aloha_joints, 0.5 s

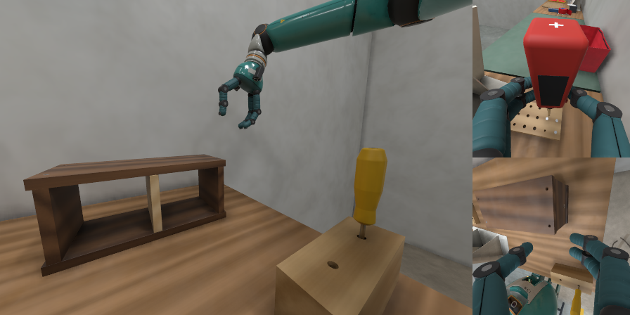R joints 134 87 -102 86 -47 81 -66, 531 -290 260, 2 42 -91, -2 -91 -42, 54, tips 0 -36 145, 12 35 147, -12 35 147. L joints 130 55 -129 68 -101 101 40, 595 478 208, -12 87 -47, 99 15 3, 35, tips 0 26 145, 12 -26 146, -12 -26 146. Torso joints 405. Base. Camera 175 -52 213, 82 -56 -14, -56 -83 0
[2.272, 0.958, -2.248, 1.194, -1.762, 1.759, 0.702, 0.28, 0.000, 0.026, 0.145, 0.012, -0.026, 0.146, -0.012, -0.026, 0.146, 2.340, 1.518, -1.786, 1.507, -0.816, 1.406, -1.145, 0.43, 0.000, -0.036, 0.145, 0.012, 0.035, 0.147, -0.012, 0.035, 0.147, 0.405, 0.000, 0.000, 0.000]

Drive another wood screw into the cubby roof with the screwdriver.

[2.227, 0.940, -2.242, 1.179, -1.759, 1.743, 0.714, 0.16, 0.000, -0.009, 0.128, 0.012, 0.002, 0.135, -0.012, 0.003, 0.135, 2.340, 1.519, -1.786, 1.508, -0.816, 1.405, -1.146, 0.43, 0.000, -0.036, 0.145, 0.012, 0.036, 0.147, -0.012, 0.035, 0.147, 0.405, 0.000, 0.000, 0.000]
